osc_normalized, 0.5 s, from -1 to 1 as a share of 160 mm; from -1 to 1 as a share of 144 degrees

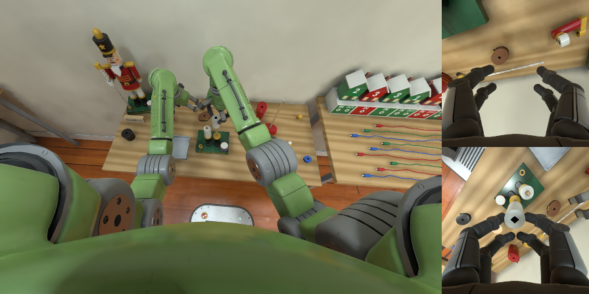R 504 45 235, 0 0 -100, 70 71 0, 28, tips 19 -22 146, 18 22 146, -18 9 143, -18 -8 142. L 622 214 151, 37 -12 -92, 29 96 0, 72, tips 19 44 146, 18 -44 147, -18 -43 147, -18 44 147. Base. Camera 95 6 802, 43 3 -90, 8 -100 0

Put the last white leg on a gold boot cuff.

[-0.001, -0.008, -0.067, -0.004, 0.000, 0.001, 0.80, 0.000, 0.000, 0.000, 0.000, 0.000, 0.000, 0.000, 0.000, 0.000, 0.000, 0.000, 0.000, 0.000, 0.000, 0.000, 0.000, 0.000, 0.000, -0.15, 0.000, 0.000, 0.000, 0.000, 0.000, 0.000, 0.000, 0.000, 0.000, 0.000, 0.000, 0.000, 0.000, 0.000, 0.000]
